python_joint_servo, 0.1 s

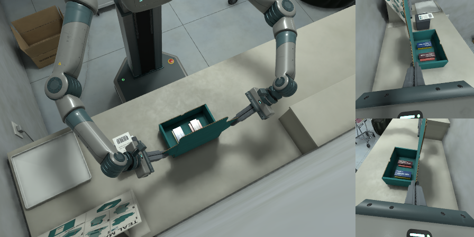R joints 69 39 -65 59 114 -79 -78, 742 -238 1007, 0 70 -71, 100 0 0, 2. L joints 72 32 -76 68 114 -65 -64, 740 91 1007, 1 -71 -71, -100 -2 0, 2. Torso joints 801. Base. Camera 982 -347 2084, -31 20 -93, 43 90 5
right.servo_j([1.200, 0.674, -1.135, 1.023, 1.982, -1.379, -1.357])
right.gripper.move(0.002)
left.servo_j([1.264, 0.556, -1.321, 1.191, 1.982, -1.126, -1.110])
left.gripper.move(0.002)
torso.move(0.801)
base.move(0.000, 0.000, 0.000)

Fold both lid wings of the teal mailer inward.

right.servo_j([1.140, 0.817, -1.151, 1.337, 1.902, -1.114, -1.017])
right.gripper.move(0.000)
left.servo_j([1.285, 0.666, -1.426, 1.462, 1.831, -0.858, -0.712])
left.gripper.move(0.000)
torso.move(0.800)
